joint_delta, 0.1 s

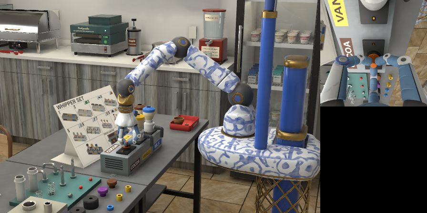R joints 3 50 54 93 -46 60 -84, 482 276 111, 1 1 -100, -86 50 0, 8, tips 0 -12 131, 10 6 132, -11 7 131. Torso joints 539. Base. Camera -307 1913 818, 35 -89 -28, -93 -36 0

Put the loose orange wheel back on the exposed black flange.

R496508493501493492503501t500518485i476486475m524485475 B500500500
